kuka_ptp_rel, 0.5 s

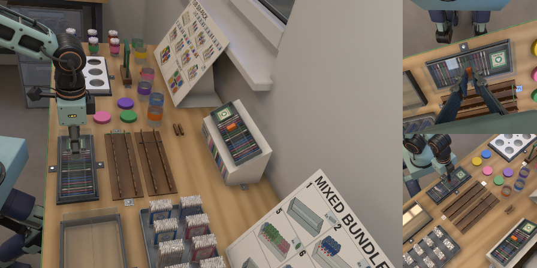R joints -41 -19 -23 136 -8 61 7, 275 58 63, 0 0 -100, -27 96 0, 13. Torso joints 135. Camera 480 -592 701, 13 77 -63, 98 -2 18

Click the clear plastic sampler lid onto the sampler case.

PTP_REL {A1 0.20, A2 0.58, A3 -0.31, A4 1.02, A5 0.03, A6 -1.60, A7 -0.39}
GRIP(0.2)
